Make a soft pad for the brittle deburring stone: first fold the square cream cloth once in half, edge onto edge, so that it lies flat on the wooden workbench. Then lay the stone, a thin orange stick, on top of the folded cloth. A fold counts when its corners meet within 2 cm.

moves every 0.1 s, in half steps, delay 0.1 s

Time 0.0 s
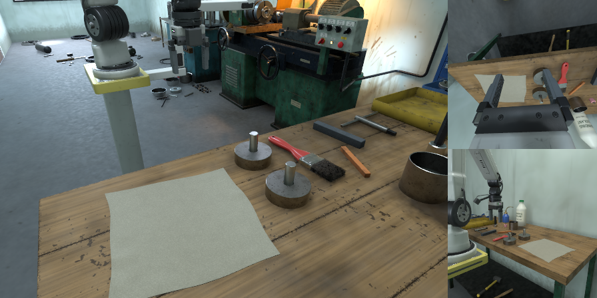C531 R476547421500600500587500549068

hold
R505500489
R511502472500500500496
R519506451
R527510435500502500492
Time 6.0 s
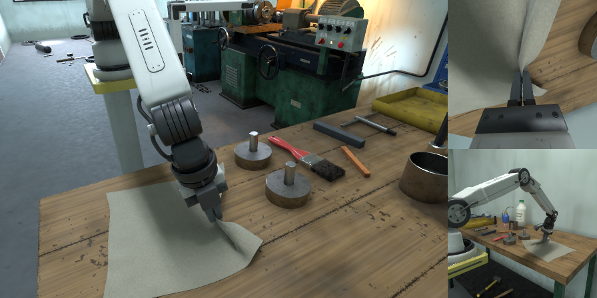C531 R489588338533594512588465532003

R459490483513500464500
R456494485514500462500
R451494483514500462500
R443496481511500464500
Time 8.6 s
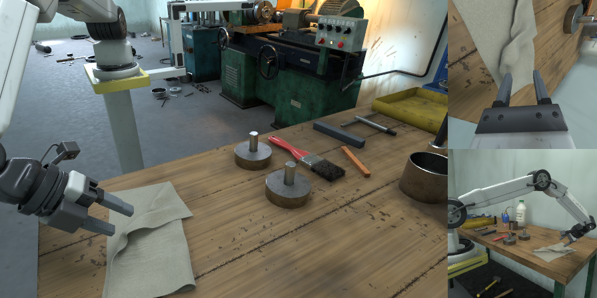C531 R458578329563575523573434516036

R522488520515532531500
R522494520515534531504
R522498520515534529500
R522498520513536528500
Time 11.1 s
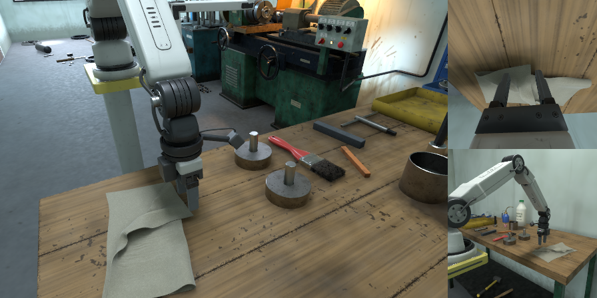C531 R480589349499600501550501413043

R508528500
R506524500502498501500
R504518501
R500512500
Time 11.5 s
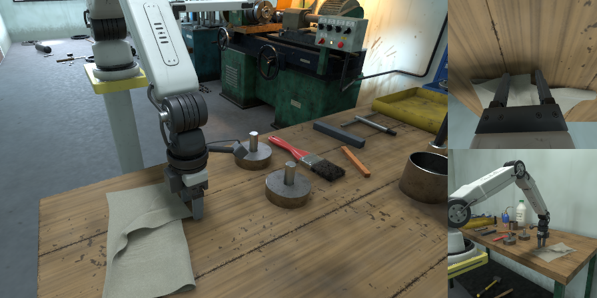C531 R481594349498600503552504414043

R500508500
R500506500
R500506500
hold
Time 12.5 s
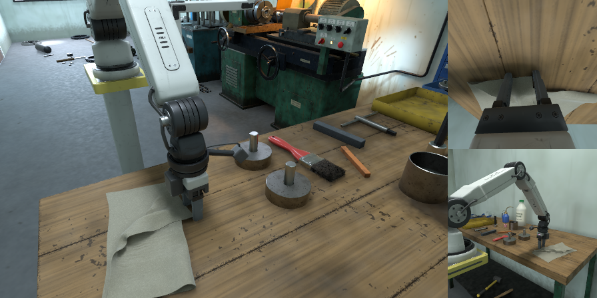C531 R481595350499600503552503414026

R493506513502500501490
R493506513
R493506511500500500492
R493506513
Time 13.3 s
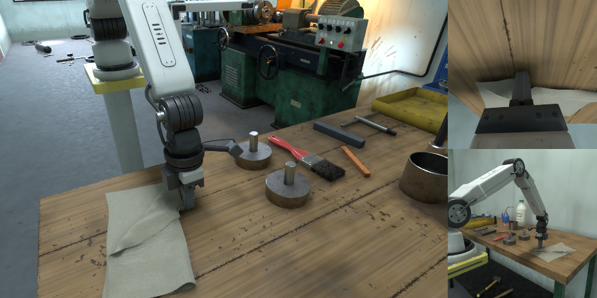C531 R479595353499600502552503414000

hold
hold
R498498506
R499490504
R502478501498500499500
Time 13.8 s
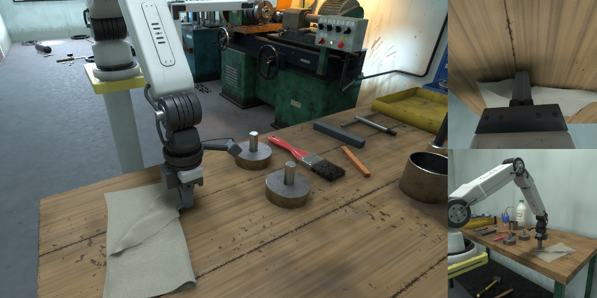C531 R478594354498600503552503414000

R505472497495500497520
R507470496
R505472495498500499540
R503476495500500500524
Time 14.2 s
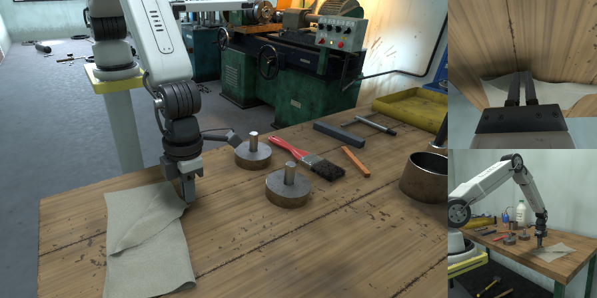C531 R479589353500600500552500414029

R503484497
hold
hold
R500500500
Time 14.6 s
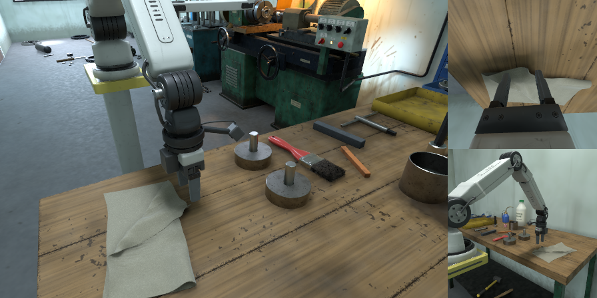C531 R480586353500600500552500414043

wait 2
R498502499500500500481
R492506498
R490512497500500500474
R490518497
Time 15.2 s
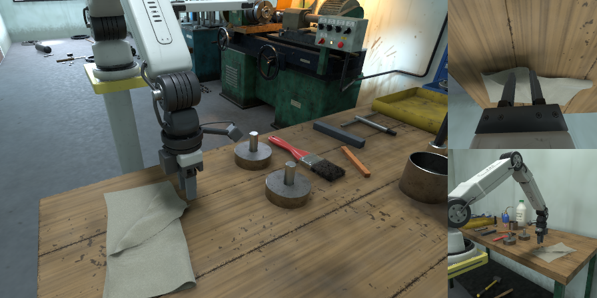C531 R478587352500600500552500414002

R492524498
R494528498
R496524499
R498518499
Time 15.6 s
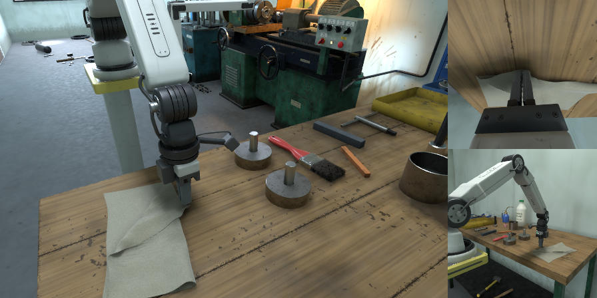C531 R477592352500600500552500414002

R500510500
R500506500
R500504500
R500504500
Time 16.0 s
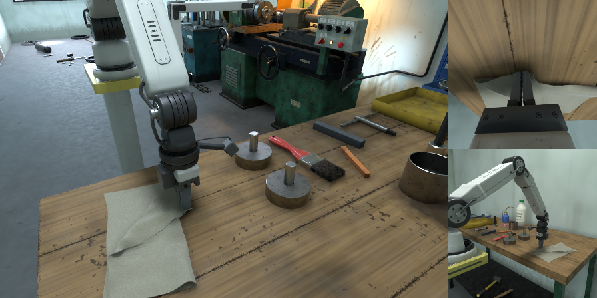C531 R477594352500600500552500414002

hold
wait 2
R500502500
R500504500
R500504500
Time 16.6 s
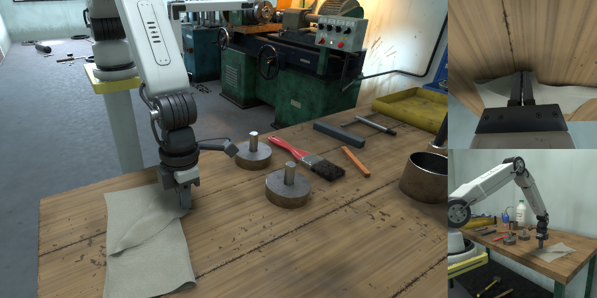C531 R477594352500600500552500414002

R500504500
R500506500
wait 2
R501504502
R505504505
R508504508
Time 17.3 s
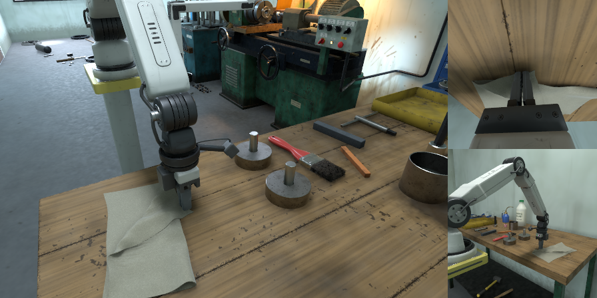C531 R478594352500600500552500414002

R512504511
R511504513
R511504513
R510504511
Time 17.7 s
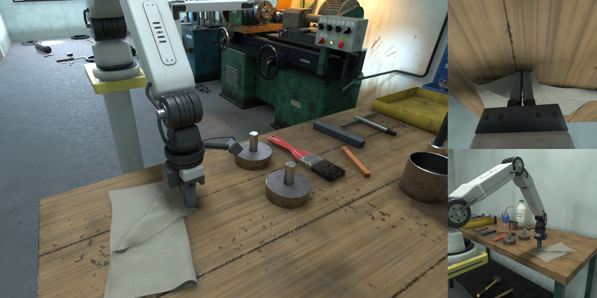C531 R480594354500600500552500414002

hold
hold
hold
R499496502
R499486502501500498518
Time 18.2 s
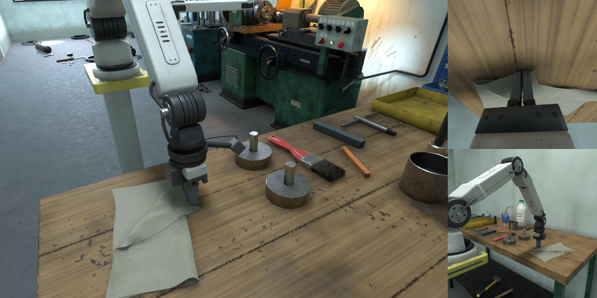C531 R480594355500600500552500414002

R502474499502506494500
R503470495505512489539
R504476493508516486500
R504482493508516486500
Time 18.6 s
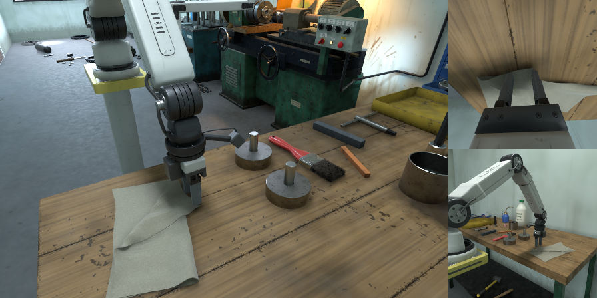C531 R481590354505600502547500412043

R502490494507512489500
R501494496504506493500
hold
R500500500500502500500
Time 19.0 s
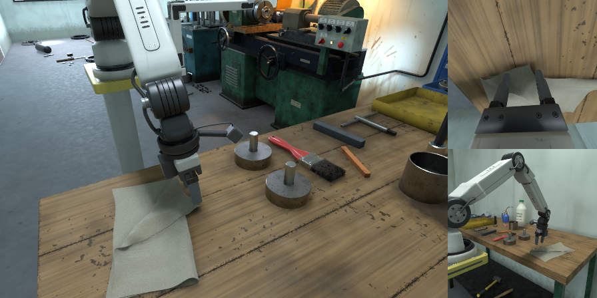C531 R481587353513599506540500408043

hold
hold
hold
R500506500
R499516498
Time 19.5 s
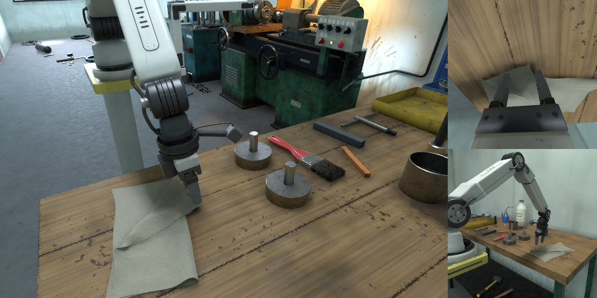C531 R481588353513599506540500408043

R499524498
R499526498
R500522500
R500516500
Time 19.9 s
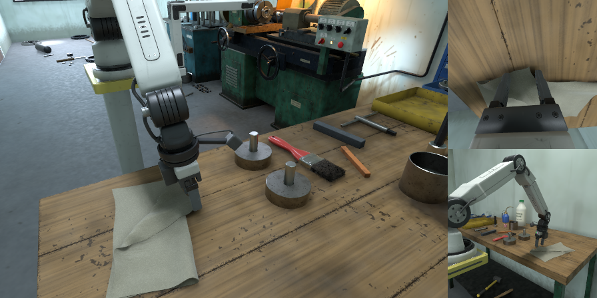C531 R481593353512599506540500408043

R500512500
R500510500
R502506501
R502508501
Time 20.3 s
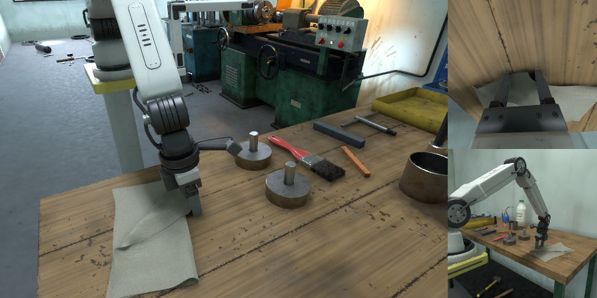C531 R481594353513599506540500408043

hold
hold
R499506502498500499493
R498506506
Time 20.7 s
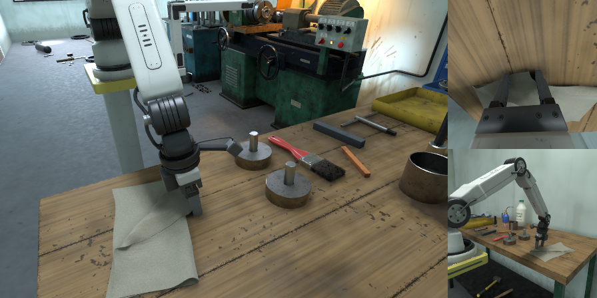C531 R481594353512599506540500408036

R496504507501500498492
R496506509
R496506509500500500490
R495506511500500500490
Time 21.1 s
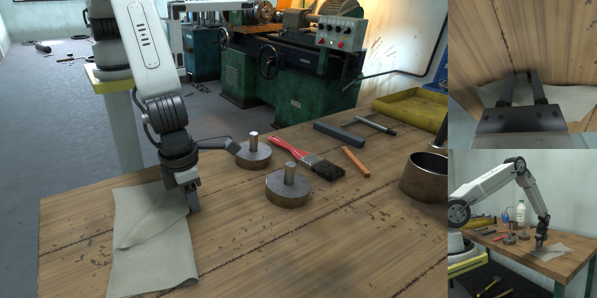C531 R481594354513599506540500408019

R497506512500500500492
R495506511
R495506511500500500496
R495506511
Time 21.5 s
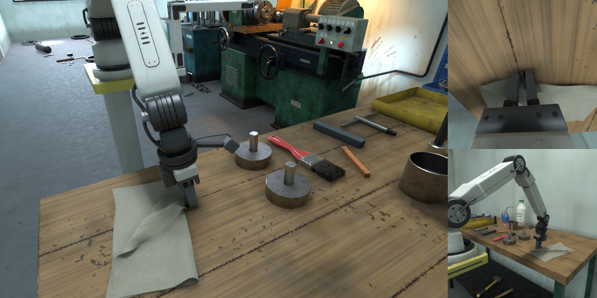C531 R480594356513599505539500408005

R497506512500500500495
R497506512
R496506509
hold
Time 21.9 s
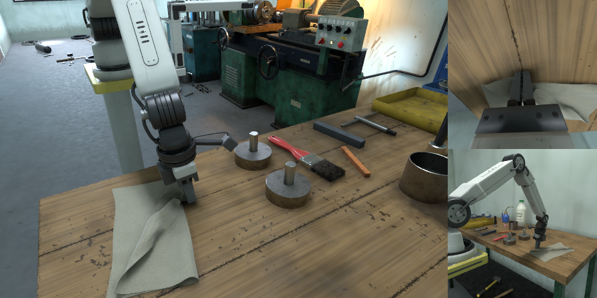C531 R479594357513599505539499408002

hold
R499506504
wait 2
R492486506498494499500
R485466509496486499500
R482456506491476496500
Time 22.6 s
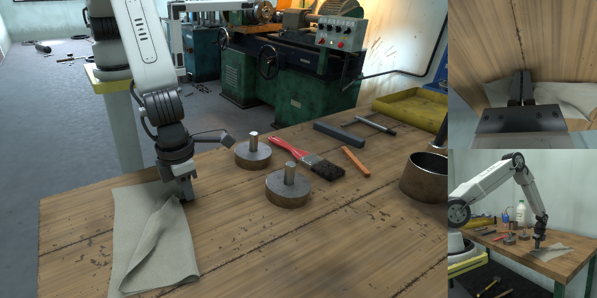C531 R477590359513599504546497411002

R478462507487470493500
R476470506486466490500
R478476507488464491500
R478482507488464491500
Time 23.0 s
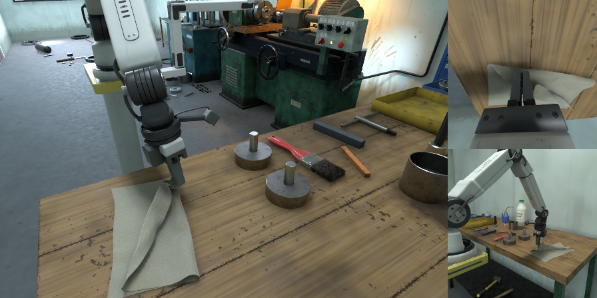C531 R473584360519598499563487423002

R478484507490462491500
R478488507490462489500
R478490507492462490500
R477492509492462490500
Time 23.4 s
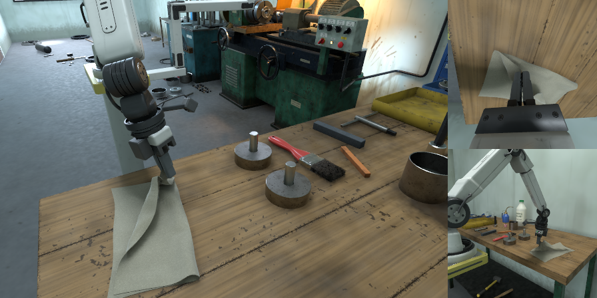C531 R468582361527596498580477444002

R475494508494462490500
R475496508494462490500
R475498508496460491500
R473498508498460493500
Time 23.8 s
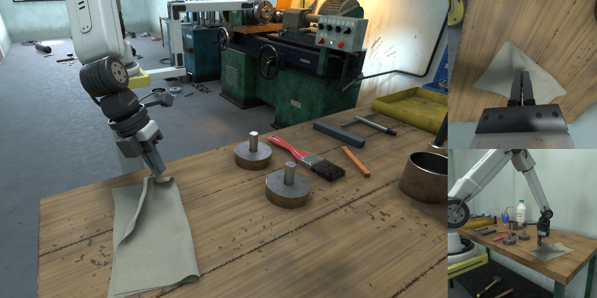C531 R463581363534594503590469469002

R473500508500460494500
R473504508499460496500
R471506509499460498500
R468510510500460500500
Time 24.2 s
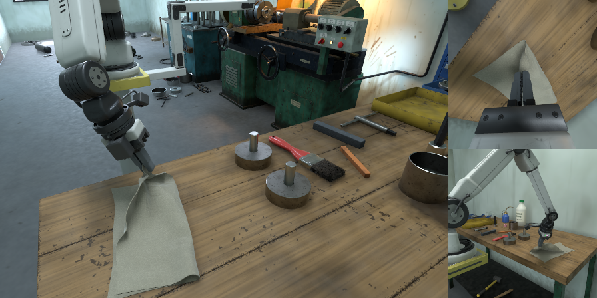C531 R457581364535593512594466496002

R464516511500462500500
R460530512500470500500
R460542512500478500500
R468546510499488502500
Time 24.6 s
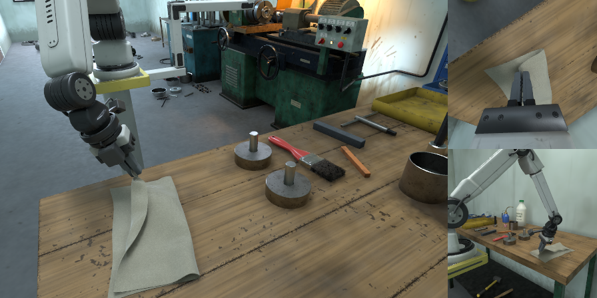C531 R449587367531593520592465517002

R482538506
R493522502500500500500
R498508499
hold
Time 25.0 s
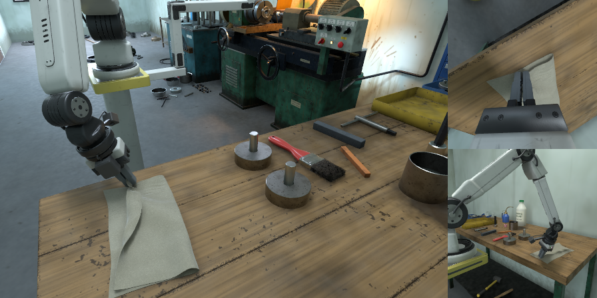C531 R447592368531593520592466518002

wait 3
R508498502500500500518
R516496502500500500534
R518494503
R516494502
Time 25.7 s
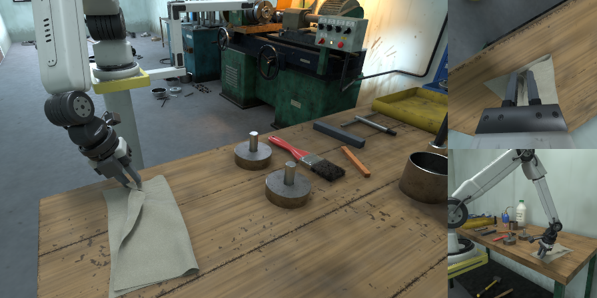C531 R449591368531593520592466518036

R510496503
hold
hold
hold
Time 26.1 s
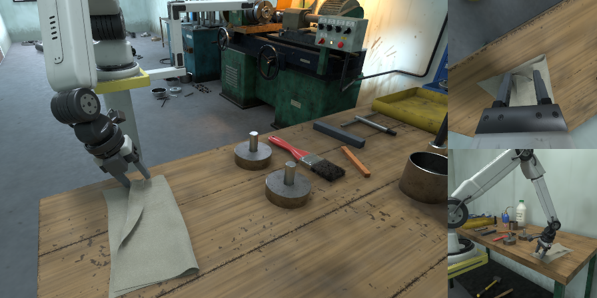C531 R451591368531593520592466518036

hold
R495496497500500500491
R489492493500500500490
R488490491500500500486
R488492491500500500484
R487494493
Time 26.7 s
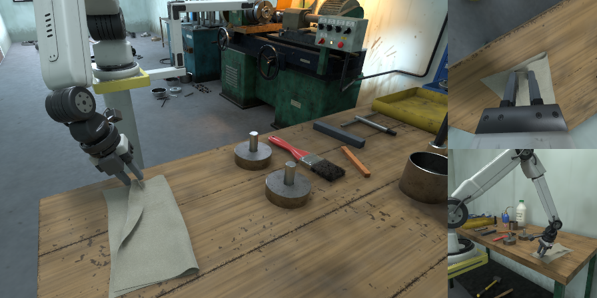C531 R448589367531593520592466518010

R489496495500500500490
R490500497
R490502497
hold
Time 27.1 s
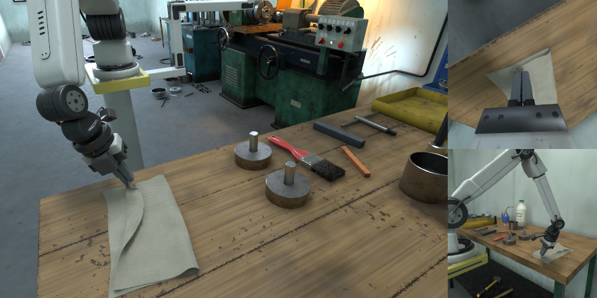C531 R446589366531593520592466518001

R498500499
hold
hold
R492496500499500496500
R482492499499498489500
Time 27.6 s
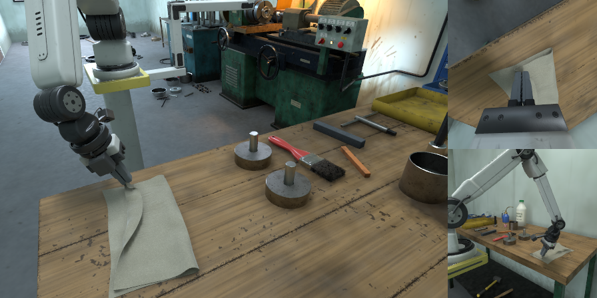C531 R445589366532593520592465518001

R476492498501498482500
R476494498500498475500
R478498498499498473500
R480500499499498471500
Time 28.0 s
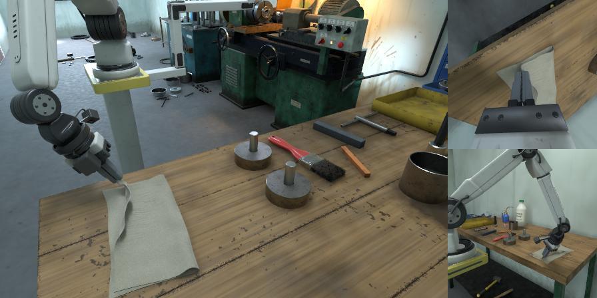C531 R440587365546587520585451520001

R480502497499498471500
R480504499499498473500
R480510499501498473500
R480514499500498475500
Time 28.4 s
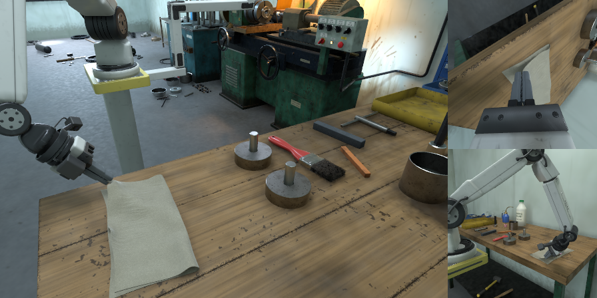C531 R435589365564574521571433521001

R484516500500498484500
R488516499
hold
R498504499
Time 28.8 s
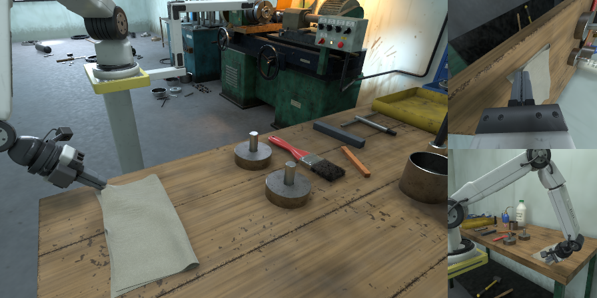C531 R433591365567571522567429521001

hold
hold
R506492502500500500519
R512484503500500500527
R508480502
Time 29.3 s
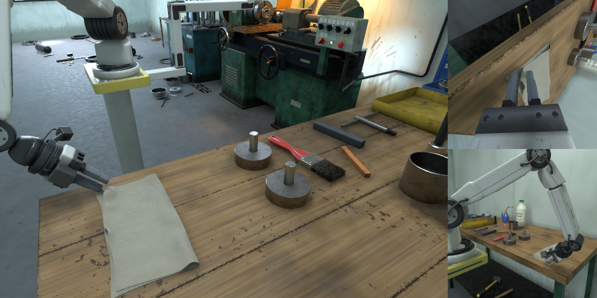C531 R435589365567571522568429522028

R500480500500500500504
R488474497
R485466496
R494452498
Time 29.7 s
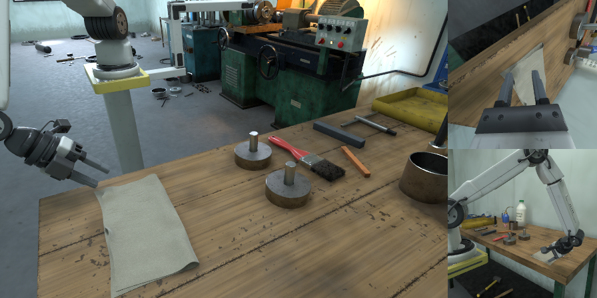C531 R433583364567571521567429522032

R510440503500500500503
R533428509494496498500
R554420514488492499505
R574424517473482501500
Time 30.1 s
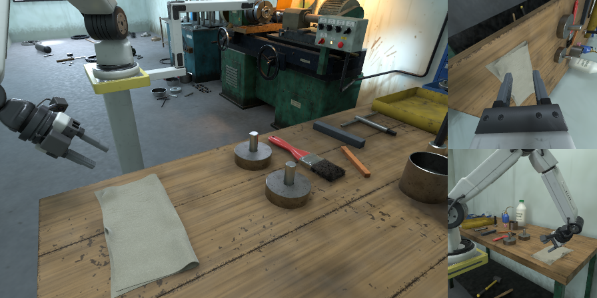C531 R439570366567572520567430526040

R586436520460472502504
R586452520454464502500
R580466519451462504505
R576474518451460506500
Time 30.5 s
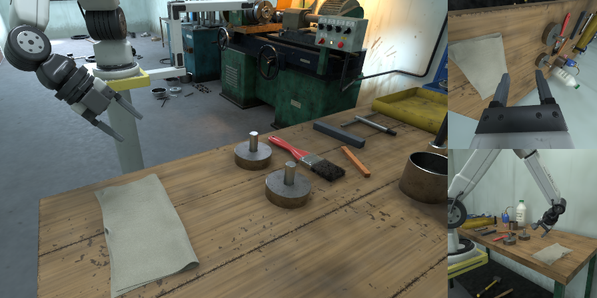C531 R456559370561578512558446561049

R574480517450458508504
R574484517452458510500
R574486517454458511504
R574488517455456513500
